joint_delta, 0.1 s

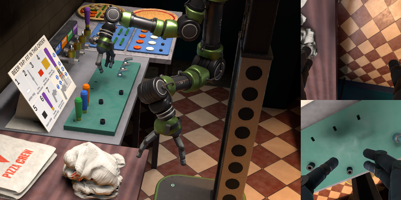R joints -11 7 96 32 -84 121, 516 -88 111, -1 -5 -100, -32 -95 6, 42, tips 0 -30 146, 12 29 147, -12 29 146. L joints 60 -12 115 -36 -110 -66, 183 516 103, 10 17 -98, -100 -1 -10, 126, tips 0 75 145, 12 -74 147, -12 -74 147. Torso joints 749. Base. Camera 107 1697 994, 9 -86 -50, -99 -14 6

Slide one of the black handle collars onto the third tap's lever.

R457416544504570521500t500500500i500500500m500500500 B500500500
